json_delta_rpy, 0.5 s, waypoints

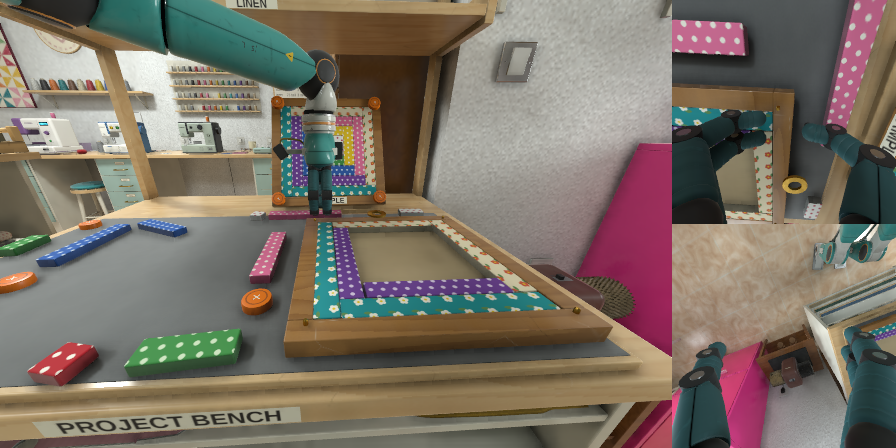R 294 -419 334, 0 0 -100, 0 100 0, 126, tips 0 -75 146, 12 74 147, -12 74 147. L 589 187 50, -3 -1 -100, 94 35 -3, 35, tips 0 27 129, 12 -25 131, -12 -25 131. Base. Head 18 22. Camera 188 28 196, 88 28 -37, 30 -95 0

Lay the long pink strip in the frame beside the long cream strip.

{"right": {"position": {"x": 0.2, "y": 0.1, "z": 0.2}, "index": {"index_x": 0.0, "index_y": -0.1, "index_z": 0.0}}, "left": {"position": {"x": 48.7, "y": 60.5, "z": -12.5}, "rotation": {"roll": -0.1, "pitch": 0.4, "yaw": 0.0}, "thumb": {"thumb_x": 0.0, "thumb_y": 0.3, "thumb_z": 0.1}, "index": {"index_x": 0.0, "index_y": -0.1, "index_z": -0.1}, "middle": {"middle_x": 0.0, "middle_y": -0.1, "middle_z": -0.1}}, "base": {"forward": 0.0, "left": 0.1, "turn_left": 0.0}}
